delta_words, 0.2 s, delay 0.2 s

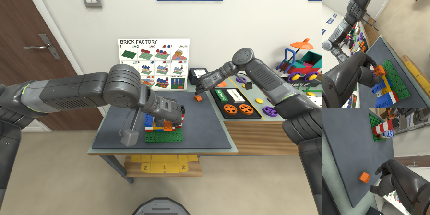R 217 364 475, -16 86 48, -88 9 -46, 23, tips 15 20 124, 15 74 125, 6 43 74, -10 41 66, -22 39 60. L 23 325 229, -1 96 26, -100 -1 -1, 14, tips 15 -27 124, 16 -68 125, 7 -44 63, -10 -41 57, -22 -41 51. Base. Head 0 34. Camera 436, 0 72 70, 100 0 0

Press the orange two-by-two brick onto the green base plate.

R left 1 open 1t500500500i500499500m500500500r500500499l500500500 L right 3 down 39 near 6 tipaway 0 close 14t501487497i501513496m500500500r500498499l501501501 B500500500
